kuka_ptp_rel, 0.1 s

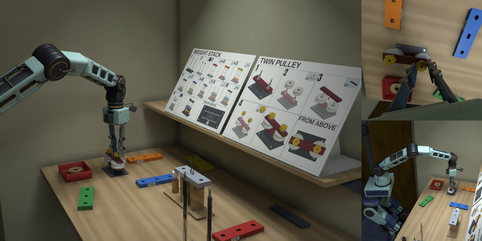R joints 20 53 38 71 -33 66 -166, 644 10 105, 0 0 -100, 9 -100 0, 29. Torso joints 310. Camera -325 -1220 628, 72 65 -25, 67 -74 0

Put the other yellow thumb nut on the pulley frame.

PTP_REL {A1 0.06, A2 0.10, A3 -0.07, A4 0.21, A5 -0.08, A6 -0.30, A7 0.04}
GRIP(15.3)
